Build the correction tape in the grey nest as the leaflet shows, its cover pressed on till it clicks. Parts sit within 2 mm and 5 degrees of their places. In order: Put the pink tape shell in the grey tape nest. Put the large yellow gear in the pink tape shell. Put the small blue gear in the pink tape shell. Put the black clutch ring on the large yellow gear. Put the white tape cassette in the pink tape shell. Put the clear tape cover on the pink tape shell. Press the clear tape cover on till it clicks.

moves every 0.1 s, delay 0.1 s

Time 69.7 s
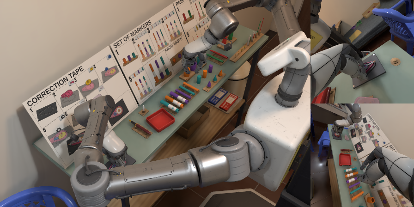C546 R536724517500600500401500489007t516533634i517567635m507547580r489543571e625677579 L463771438506600502419504559000t518460623i519439624m507452570r489454561e459703374

Lt500494497
Lt500494497
Lt500494497
Lt500497499i500503499
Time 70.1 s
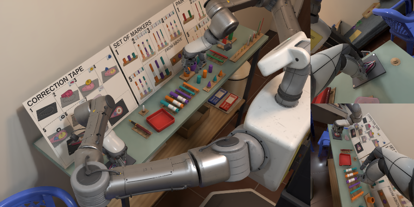C546 R536724517500600500401500489007t516533634i517567635m507547580r489543571e625677579 L463771438506600502419504559000t518460623i519439624m507452570r489454561e459702374

Lt500500501i500500501
Li500499500
Lt500501500
Lt500502499i500498499
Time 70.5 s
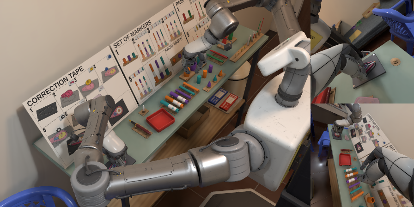C546 R536724517500600500401500489007t516533634i517567635m507547580r489543571e625677579 L463771438506600502419504559000t518460624i519438625m507452570r489454561e459702374

hold
Lt499504500i499496500m500501504r500501503
Lt499503500m500500506r500501506
Lm500500507r500502507
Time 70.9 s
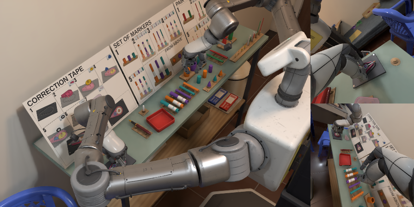C546 R536724517500600500401500489007t516533634i517567635m507547580r489543571e625677579 L463771438506600502419504559003t517463623i519435624m507453572r489455563e459702374

Lm500500502r500501505
Lm500500502
Lm500500502r500500501
L501498499
L501496499
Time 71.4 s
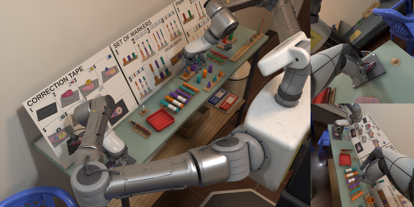C546 R536724517500600500401500489007t516533634i517567635m507547580r489543571e625677579 L463771438506600502419504559005t517465623i518434624m507453577r489456569e459702374

L501492500m500500501r500500501
L501488500m500500502
L501487500i500501499r500500501
L501488499r500500501
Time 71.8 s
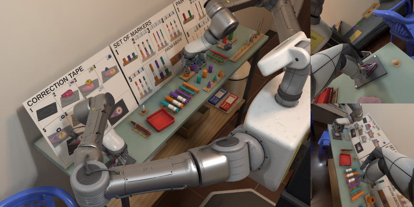C546 R536724517500600500401500489007t516533634i517567635m507547580r489543571e625677579 L463767438506600502419503559005t517465623i518433624m507453579r489456570e459701373

L501491499
hold
hold
hold
Li500498502
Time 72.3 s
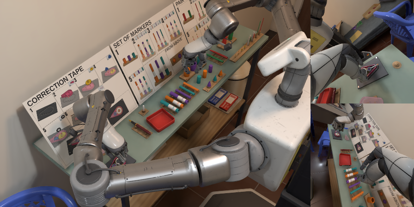C546 R536724517500600500401500489007t516533634i517567635m507547580r489543571e625677579 L463765438506600502419504559005t517465623i518434624m507453580r489456571e459699373

Lt498508506i498488508
Lt495524512i497471512
L501499500t493538510i498465509
Lt494535504i500470503
Lt496522499i501483499
